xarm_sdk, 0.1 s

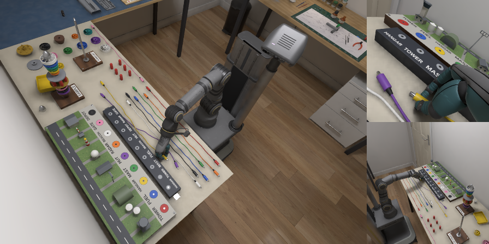R 497 114 12, -3 26 -97, 99 11 0, 1, tips 13 28 104, 13 47 105, 5 37 57. Base. Camera 805 411 987, -43 -33 -84, -75 65 13
arm.set_servo_cartesian([496.9, 113.8, 12.0, -180.0, -15.2, 96.5])
arm.set_gripper_position(16)
arm.move_thumb(13.4, 28.1, 104.3)
arm.move_index(13.5, 47.5, 104.9)
arm.move_middle(5.1, 36.8, 57.4)
base.move(0.0, 0.0, 0.0)

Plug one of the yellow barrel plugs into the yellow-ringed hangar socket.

arm.set_servo_cartesian([496.9, 114.5, 8.0, -180.0, -15.2, 95.3])
arm.set_gripper_position(0)
arm.move_thumb(14.3, 40.9, 100.4)
arm.move_index(15.1, 37.4, 101.2)
arm.move_middle(5.1, 36.7, 56.4)
